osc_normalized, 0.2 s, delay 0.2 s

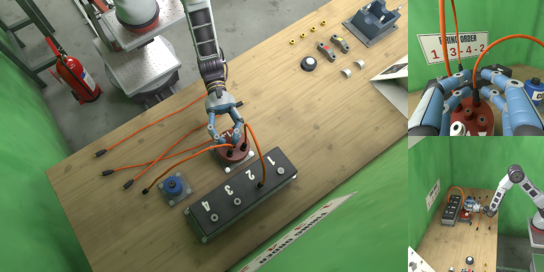R 956 -47 153, 92 -39 -7, -39 -92 -5, 17, tips 19 -16 147, 18 17 147, -18 16 147, -18 -17 147. Base. Camera 1145 -248 926, -29 18 -94, 56 83 -2

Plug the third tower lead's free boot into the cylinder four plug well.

[-0.223, -0.155, -0.001, 0.242, -0.031, -0.380, 0.56, 0.000, -0.006, 0.000, 0.000, 0.006, 0.000, 0.000, 0.000, 0.000, 0.000, -0.006, 0.000, 0.000, 0.000, 0.000]
